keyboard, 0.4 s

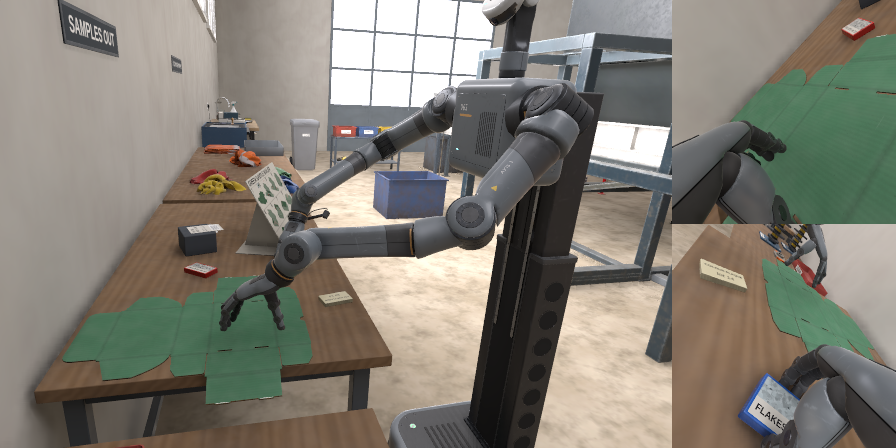R -119 547 1302, 0 100 0, -35 0 -94, 50, tips 17 14 123, 27 81 125, 6 81 124, -16 81 121. L -166 508 855, -1 100 0, 99 1 -14, 96, tips 17 13 122, 29 -105 124, 6 -108 124, -18 -107 121. Base. Camera 563, 1 30 95, 100 -4 0

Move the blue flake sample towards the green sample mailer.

R> a6 r38 s2 e3 x15
